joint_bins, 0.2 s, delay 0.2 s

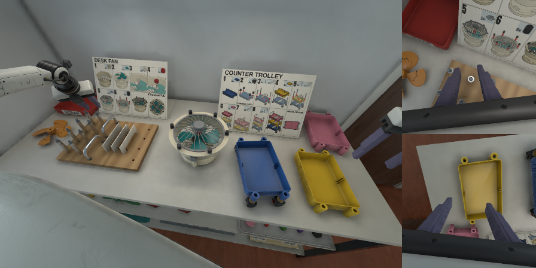R joints 94 41 -97 59 -85 88 -162, 588 -356 199, 0 0 -100, 0 100 0, 75. L joints 90 79 -110 61 -98 47 -145, 488 744 141, 36 35 -86, 70 -71 0, 38. Torso joints 371. Base. Head 23 48. Camera 143 31 599, 62 26 -74, 39 -92 0

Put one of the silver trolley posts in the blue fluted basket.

128 128 128 128 128 128 128 150 125 127 128 126 129 125 128 75 128 128 128 128 128 128
